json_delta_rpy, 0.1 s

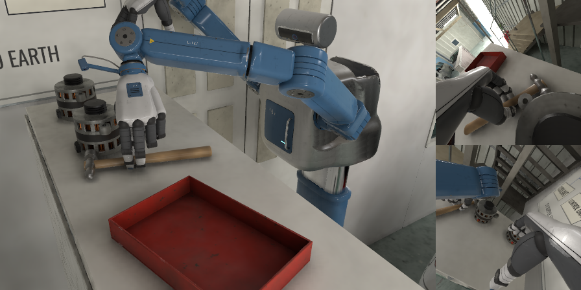R 698 2 206, 0 0 -100, 100 0 0, 136, tips 21 -16 175, 30 148 177, 6 149 178, -18 150 173, -40 147 146. L 864 283 21, 0 0 -100, -26 -97 0, 18, tips 20 -48 176, 33 -87 178, 9 -88 177, -14 -57 87, -30 -57 78. Camera 1103 1093 490, -45 -76 -47, -86 51 0

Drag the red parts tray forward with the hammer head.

{"right": {"position": {"x": -0.4, "y": 0.2, "z": 0.2}}, "left": {"position": {"x": -6.1, "y": 9.2, "z": 0.1}, "grip": 0.02}}
